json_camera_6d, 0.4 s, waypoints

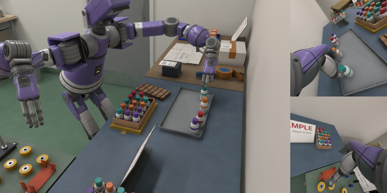R -370 57 800, 2 85 53, 40 48 -78, 96, tips 15 -12 123, 21 106 124, 4 106 125, -13 107 122. L 336 -73 1290, 2 85 53, 27 -52 81, 32, tips 15 -23 125, 24 -70 125, 7 -71 125, -10 -40 66. Base. Camera 741, -2 -85 -53
{"right": {"position": [-0.370, 0.057, 0.800], "rotation": [0.915, -0.226, 0.334, 0.403, 0.479, -0.780], "gripper": 0.096, "thumb": [0.015, -0.012, 0.123], "index": [0.021, 0.106, 0.124], "middle": [0.004, 0.106, 0.125], "ring": [-0.013, 0.107, 0.122]}, "left": {"position": [0.336, -0.073, 1.290], "rotation": [-0.961, -0.127, 0.244, 0.275, -0.518, 0.810], "gripper": 0.032, "thumb": [0.015, -0.023, 0.125], "index": [0.024, -0.070, 0.125], "middle": [0.007, -0.071, 0.125], "ring": [-0.010, -0.040, 0.066]}, "base": [0.000, 0.000, 0.000]}

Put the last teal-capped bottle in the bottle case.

{"right": {"position": [-0.370, 0.057, 0.800], "rotation": [0.915, -0.226, 0.334, 0.403, 0.479, -0.780], "gripper": 0.096, "thumb": [0.015, -0.012, 0.123], "index": [0.021, 0.106, 0.124], "middle": [0.004, 0.106, 0.125], "ring": [-0.013, 0.107, 0.122]}, "left": {"position": [0.337, -0.055, 1.301], "rotation": [-0.961, -0.127, 0.245, 0.275, -0.518, 0.810], "gripper": 0.018, "thumb": [0.015, -0.031, 0.125], "index": [0.023, -0.063, 0.125], "middle": [0.007, -0.063, 0.125], "ring": [-0.010, -0.040, 0.065]}, "base": [0.000, 0.000, 0.000]}
